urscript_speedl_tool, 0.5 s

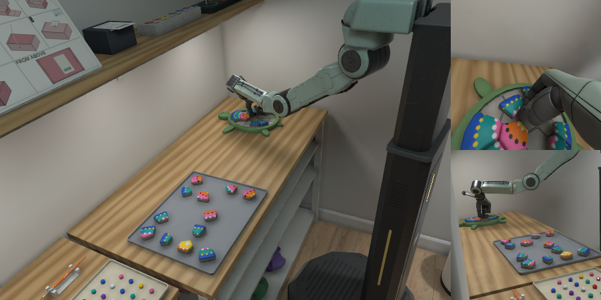R 82 857 1691, -6 98 20, 93 -2 37, 3, tips 19 40 149, 21 72 150, 8 52 90, -13 48 79. Base. Camera 893, -5 53 84, 100 9 0

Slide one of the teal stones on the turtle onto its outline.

speedl(in_tool([0.028, -0.006, 0.006, 0.05, 0.00, -0.20]), a=5)
rq_move(249)
set_thumb([0.000, 0.000, 0.000])
set_index([0.000, 0.000, 0.000])
set_middle([0.000, 0.000, 0.000])
set_ring([0.000, 0.000, 0.000])
set_base([0.000, 0.000, 0.000])
